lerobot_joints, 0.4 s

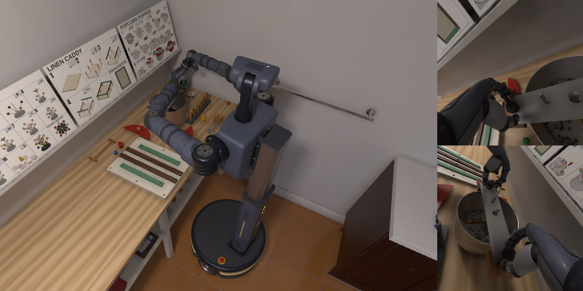R joints 82 32 -77 36 113 -73 -67, 700 -285 1003, 0 0 -100, 43 90 0, 33, tips 15 22 124, 24 70 126, 6 71 126, -10 40 66, -21 39 59. L joints 87 -3 -94 63 53 -93 101, 635 -38 1002, 0 0 -100, -82 -57 0, 34, tips 15 -22 124, 23 -72 125, 6 -71 125, -10 -40 66, -21 -39 59. Torso joints 742. Base. Camera -334 761 2090, 36 -56 -75, -79 -60 7
{"right_j1.pos": 81.8, "right_j2.pos": 31.9, "right_j3.pos": -77.3, "right_j4.pos": 35.7, "right_j5.pos": 113.0, "right_j6.pos": -72.6, "right_j7.pos": -66.9, "right_grip.pos": 35, "right_thumb_x.pos": 15.0, "right_thumb_y.pos": 22.1, "right_thumb_z.pos": 124.2, "right_index_x.pos": 24.0, "right_index_y.pos": 69.8, "right_index_z.pos": 125.6, "right_middle_x.pos": 6.4, "right_middle_y.pos": 71.1, "right_middle_z.pos": 125.6, "right_ring_x.pos": -9.8, "right_ring_y.pos": 39.9, "right_ring_z.pos": 65.8, "right_little_x.pos": -21.5, "right_little_y.pos": 38.7, "right_little_z.pos": 59.4, "left_j1.pos": 87.3, "left_j2.pos": -2.7, "left_j3.pos": -94.4, "left_j4.pos": 63.5, "left_j5.pos": 53.3, "left_j6.pos": -92.5, "left_j7.pos": 101.4, "left_grip.pos": 35, "left_thumb_x.pos": 14.7, "left_thumb_y.pos": -22.5, "left_thumb_z.pos": 124.3, "left_index_x.pos": 23.4, "left_index_y.pos": -71.9, "left_index_z.pos": 124.9, "left_middle_x.pos": 5.8, "left_middle_y.pos": -71.0, "left_middle_z.pos": 125.4, "left_ring_x.pos": -10.2, "left_ring_y.pos": -40.1, "left_ring_z.pos": 66.0, "left_little_x.pos": -21.2, "left_little_y.pos": -39.5, "left_little_z.pos": 59.0, "t1.pos": 741.9, "forward.pos": 0.0, "left.pos": 0.0, "turn_left.pos": 0.0}

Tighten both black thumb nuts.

{"right_j1.pos": 81.8, "right_j2.pos": 32.0, "right_j3.pos": -77.2, "right_j4.pos": 35.8, "right_j5.pos": 113.0, "right_j6.pos": -72.5, "right_j7.pos": -66.9, "right_grip.pos": 21, "right_thumb_x.pos": 15.1, "right_thumb_y.pos": 28.0, "right_thumb_z.pos": 124.2, "right_index_x.pos": 23.6, "right_index_y.pos": 63.2, "right_index_z.pos": 125.2, "right_middle_x.pos": 6.4, "right_middle_y.pos": 64.7, "right_middle_z.pos": 125.2, "right_ring_x.pos": -9.9, "right_ring_y.pos": 39.9, "right_ring_z.pos": 65.7, "right_little_x.pos": -21.3, "right_little_y.pos": 38.7, "right_little_z.pos": 59.4, "left_j1.pos": 87.3, "left_j2.pos": -2.6, "left_j3.pos": -94.4, "left_j4.pos": 63.7, "left_j5.pos": 53.2, "left_j6.pos": -92.6, "left_j7.pos": 101.6, "left_grip.pos": 24, "left_thumb_x.pos": 14.8, "left_thumb_y.pos": -28.7, "left_thumb_z.pos": 124.3, "left_index_x.pos": 23.3, "left_index_y.pos": -67.2, "left_index_z.pos": 125.4, "left_middle_x.pos": 6.8, "left_middle_y.pos": -64.6, "left_middle_z.pos": 125.4, "left_ring_x.pos": -10.3, "left_ring_y.pos": -40.0, "left_ring_z.pos": 65.9, "left_little_x.pos": -20.9, "left_little_y.pos": -39.5, "left_little_z.pos": 58.9, "t1.pos": 741.9, "forward.pos": 0.0, "left.pos": 0.0, "turn_left.pos": 0.0}
